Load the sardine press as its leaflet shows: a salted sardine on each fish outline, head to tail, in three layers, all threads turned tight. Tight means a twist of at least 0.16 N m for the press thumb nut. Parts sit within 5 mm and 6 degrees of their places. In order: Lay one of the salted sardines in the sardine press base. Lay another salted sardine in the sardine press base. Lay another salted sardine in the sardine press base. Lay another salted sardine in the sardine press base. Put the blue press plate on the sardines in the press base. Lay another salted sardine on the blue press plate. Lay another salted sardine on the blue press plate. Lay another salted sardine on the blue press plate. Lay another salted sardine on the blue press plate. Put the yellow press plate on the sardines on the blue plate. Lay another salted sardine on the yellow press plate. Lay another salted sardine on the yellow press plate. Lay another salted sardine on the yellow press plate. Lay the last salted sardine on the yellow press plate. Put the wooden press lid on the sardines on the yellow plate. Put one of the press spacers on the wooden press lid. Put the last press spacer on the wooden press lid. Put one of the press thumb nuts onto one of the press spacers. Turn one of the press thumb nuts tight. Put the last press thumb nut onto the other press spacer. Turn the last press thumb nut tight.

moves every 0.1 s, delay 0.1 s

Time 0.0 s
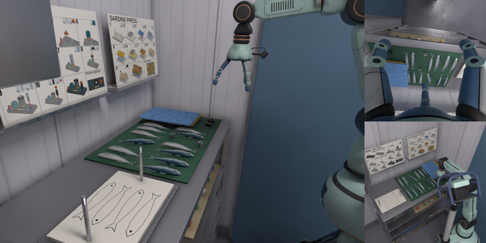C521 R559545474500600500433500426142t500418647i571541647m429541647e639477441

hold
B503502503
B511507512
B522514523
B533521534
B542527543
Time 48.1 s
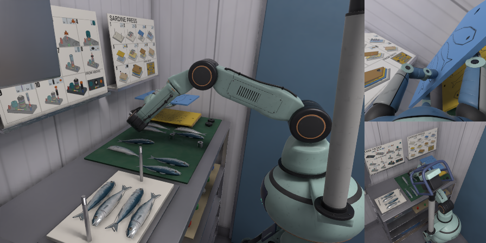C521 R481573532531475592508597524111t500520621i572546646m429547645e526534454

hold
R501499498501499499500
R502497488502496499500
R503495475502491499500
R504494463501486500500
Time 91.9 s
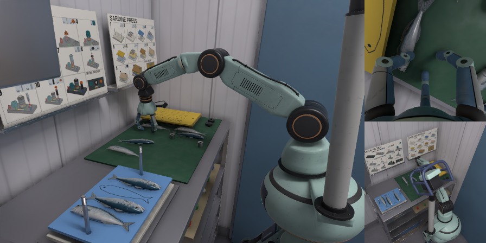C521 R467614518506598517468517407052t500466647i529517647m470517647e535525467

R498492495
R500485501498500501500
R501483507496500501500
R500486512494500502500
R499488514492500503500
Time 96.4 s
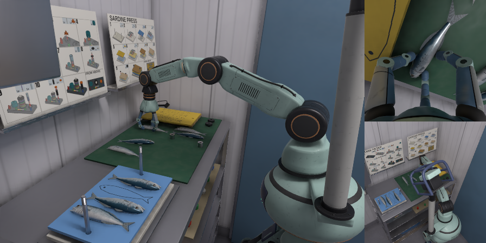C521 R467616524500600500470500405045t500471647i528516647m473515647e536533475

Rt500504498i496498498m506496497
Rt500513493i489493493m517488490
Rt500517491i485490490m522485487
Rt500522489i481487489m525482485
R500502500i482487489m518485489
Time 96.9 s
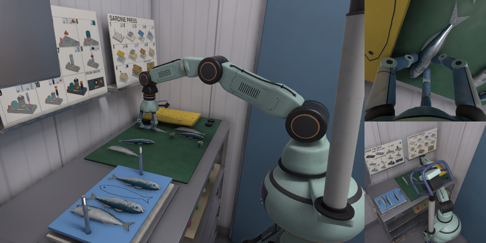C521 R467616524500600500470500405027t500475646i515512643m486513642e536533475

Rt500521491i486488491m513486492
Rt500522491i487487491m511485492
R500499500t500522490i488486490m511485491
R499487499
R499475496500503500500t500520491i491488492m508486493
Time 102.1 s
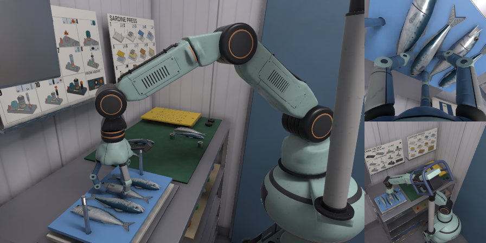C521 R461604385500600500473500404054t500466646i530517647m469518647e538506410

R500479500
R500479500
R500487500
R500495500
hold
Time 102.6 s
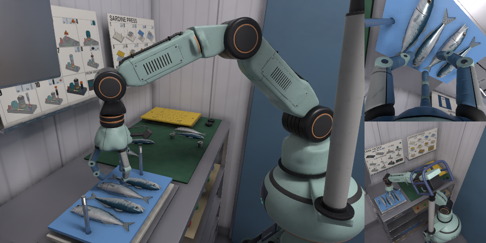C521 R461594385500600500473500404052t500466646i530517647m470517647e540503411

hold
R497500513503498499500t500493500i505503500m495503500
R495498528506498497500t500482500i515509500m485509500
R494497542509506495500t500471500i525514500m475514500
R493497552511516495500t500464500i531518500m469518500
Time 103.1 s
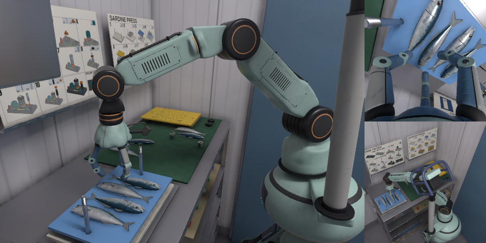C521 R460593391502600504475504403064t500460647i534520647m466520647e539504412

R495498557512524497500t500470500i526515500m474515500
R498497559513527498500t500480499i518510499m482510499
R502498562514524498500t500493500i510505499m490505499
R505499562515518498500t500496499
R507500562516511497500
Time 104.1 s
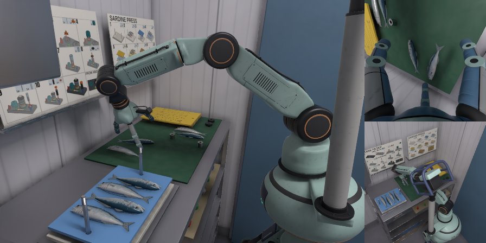C521 R463592454523587544436547439142t500418647i571541647m429541647e532512429

R514505559514491489500
R514505559513491488500
R515506561513491487500
R516507561513490487500
R515507559513490487500
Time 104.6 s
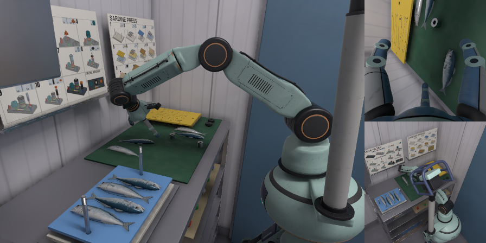C521 R471594491531565569459575448142t500418647i571541647m429541647e530516438

R516508559513491486500
R515508556512492488500
R512508548511494491500
R510507538509495493500
R507506526507496495500
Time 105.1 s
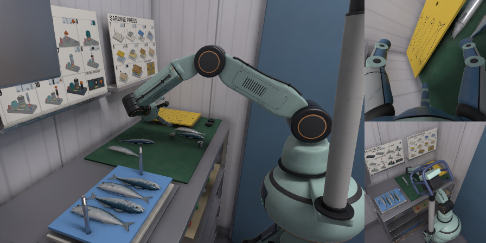C521 R479596520532543584482590461142t500418647i571541647m429541647e529522450

R504503514504498497500
hold
hold
hold
R501509503504500499500
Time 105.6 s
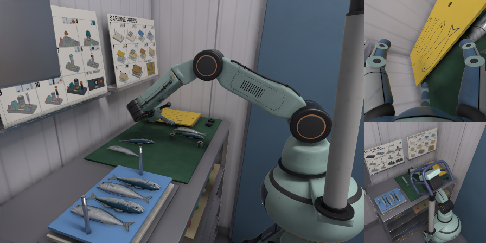C521 R481598530531534589489594468142t500418647i571541647m429541647e529525453

R503517506507500498500
R503518508508500497500
R502513507507500497500
R503508508505499498500
R504502509503499499500
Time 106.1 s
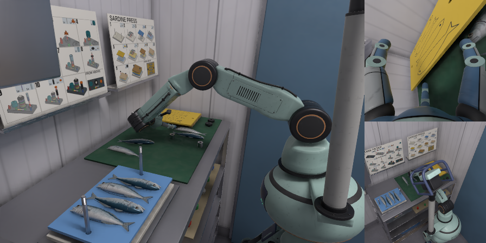C521 R482605533532524592492597478142t500418647i571541647m429541647e526534454

R504500510
R503500510501500500500
R501497505506500498500
R500493499510500496500
R499489498508500497500
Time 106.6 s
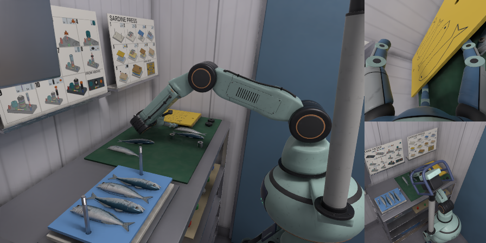C521 R484604537532515594495599486142t500418647i571541647m428542646e526536457

R500485499504500499500i500499500m501499500
R501484500
R501485501
R500490501
hold
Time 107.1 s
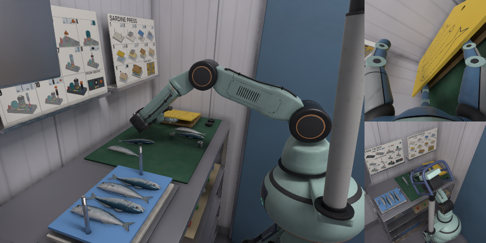C521 R484597537532509594497600491142t500418647i571542646m429542646e526534456

Rm500498501
hold
Ri499498501
R501500499502501503500m501497501
R503500499503500506500
R505500503503493506500
R507500508502485504500i500501500
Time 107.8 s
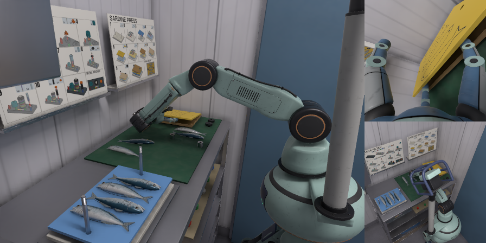C521 R484596537532508594493600494142t500418647i571540647m429542646e526534456

R508502510502482503500m501496501
R507502509501482501500m501496501
R502502506498488494500
R497501504496496488500
R496501506496506490500i500499500
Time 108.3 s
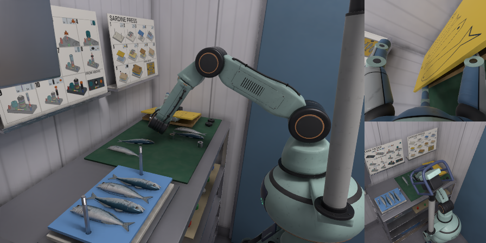C521 R486597541505507600494600493142t500418647i571542647m429540647e532523458

R499501510498515494500m500501500
R500501512500518497500i500498500m500502500
R501500510501517500500
R503498506501511503500
R503497502502505504500i500498500
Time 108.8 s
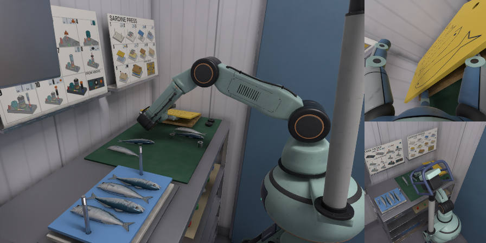C521 R486598546529509595502599490142t500418647i571542646m429540647e528534461

R502497500502501503500
hold
Rm499500499
Ri501499500
Rt500500498
Rt500506502
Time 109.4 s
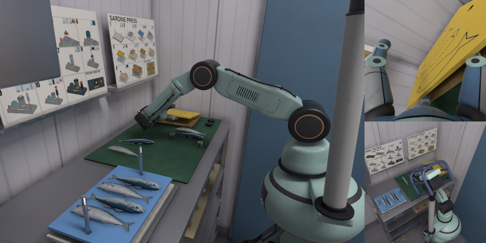C521 R487597547532508594497600492142t500418647i571541646m429541646e528535461

Rt500522506m500499500
Rt500522506
Rt500523505i499498501m501499501
Rt500527501
Rt500528499
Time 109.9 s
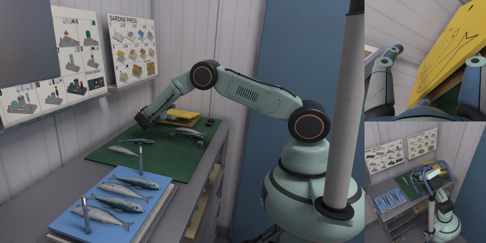C521 R487597547532508594497600492130t500444653i571541647m429541647e528535461

Rt500528496
Rt500527492i500499500
Rt500526490
Rt500525487
Rt500523484
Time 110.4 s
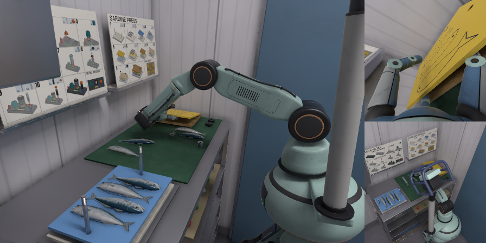C521 R487597547532508594497600492100t500488644i571540647m429541647e528535461

hold
hold
hold
hold
R501499500
hold
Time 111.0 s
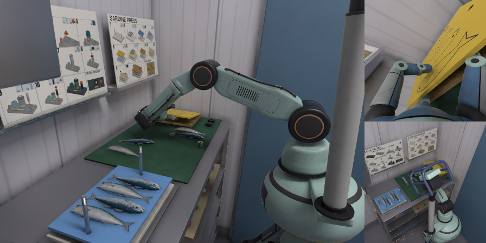C521 R487597547532508594497600492097t500507630i571540647m429541647e528535461

hold
hold
Rt500508498
Rt500513489
Rt500514486
Rt500513484
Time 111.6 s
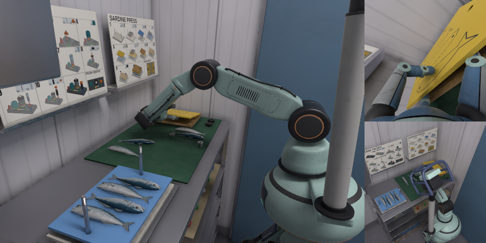C521 R487597547532508594497600492103t500516625i571540647m430541647e528535461

Rt500512483
Rt500512483
Rt500511484i499496501m501496501
Rt500510485
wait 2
R499499498502500499500
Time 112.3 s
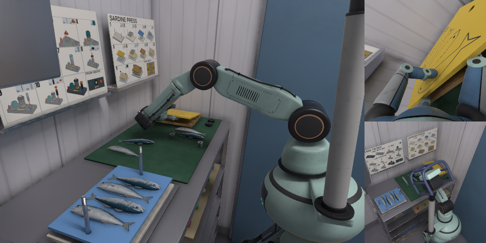C521 R487597547532507594497600493107t500519622i571543646m430544646e528535461

R499496496505500498500
R498492494508500497500
R497487493510500497500
R497481491511500496500
R497477490511501496500
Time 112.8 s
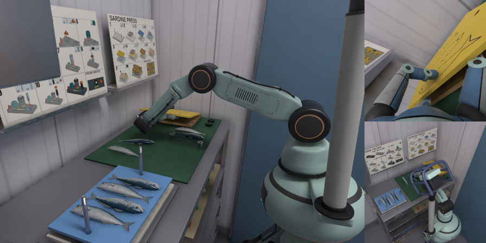C521 R486592544532494594502600506112t500521620i571547645m429547645e526538460

R497473490511501496500
R496472489510500496500
R496472489509500497500
R497475490507500498500
R499484494
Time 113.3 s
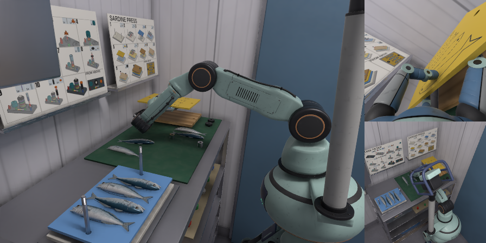C521 R484578538532476592508597522112t500521619i571547644m429548645e526536458

R500494498502500499500
hold
R500499501502500499500
hold
hold
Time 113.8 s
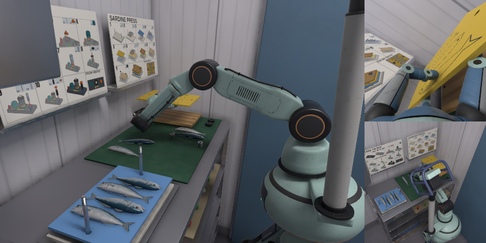C521 R484575537531474591509596525112t500521619i571547644m429548645e526534457

R501498487501496500500
R502496472501491500500
R504492460501487499500
R505492453501485499500
R504492449501483500500
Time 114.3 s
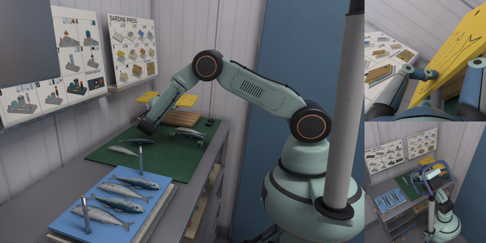C521 R485573524516473595505596526112t500521619i571547644m429548645e528525451

R504492450501483500500
R505491450501482499500
R505491449500482500500
R505491450500482500500
R504492450501482500500
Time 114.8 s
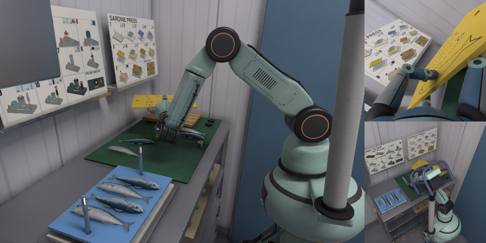C521 R486569496483475595496597525112t500521619i571547644m429548645e535508437

R504492449501481500500
R504492449501481500500
R504492450501482500500
R503492450501482500500
R503492450501482501500
